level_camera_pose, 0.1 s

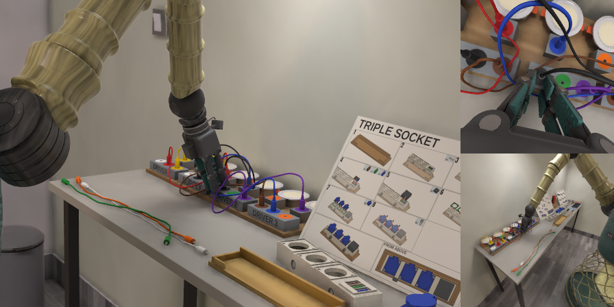R -15 521 1840, 33 92 23, 57 0 -82, 16. Camera 1422, 1 24 97, 100 -4 0
R496630710533592523557500418016

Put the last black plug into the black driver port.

R496630710533592523557500418028
